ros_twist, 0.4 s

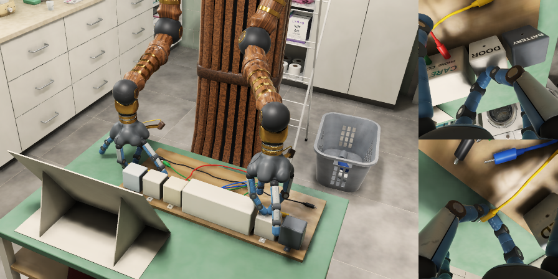R 542 -225 877, 1 4 -100, 97 -24 0, 6, tips 0 -12 177, 136 0 165, -1 13 178, -137 0 165. L 706 277 956, 20 8 -98, -36 93 0, 0, tips 0 8 179, 116 0 177, -1 -7 179, -115 0 177. Camera 1743 361 1854, -81 -21 -55, -28 96 5

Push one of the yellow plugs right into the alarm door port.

right_twist: {linear: {x: -0.032, y: 0.007, z: 0.079}, angular: {x: -0.18, y: 0.04, z: 0.00}}
right_gripper: {position: 0.000}
right_thumb: {thumb_x: 0.000, thumb_y: 0.000, thumb_z: 0.000}
right_index: {index_x: -0.025, index_y: 0.000, index_z: 0.015}
right_middle: {middle_x: 0.000, middle_y: 0.000, middle_z: 0.000}
right_ring: {ring_x: 0.025, ring_y: 0.000, ring_z: 0.015}
left_twist: {linear: {x: 0.000, y: 0.000, z: 0.000}, angular: {x: 0.00, y: 0.00, z: 0.00}}
left_gripper: {position: 0.000}
left_thumb: {thumb_x: 0.000, thumb_y: 0.000, thumb_z: 0.000}
left_index: {index_x: 0.000, index_y: 0.000, index_z: 0.000}
left_middle: {middle_x: 0.000, middle_y: 0.000, middle_z: 0.000}
left_ring: {ring_x: 0.000, ring_y: 0.000, ring_z: 0.000}
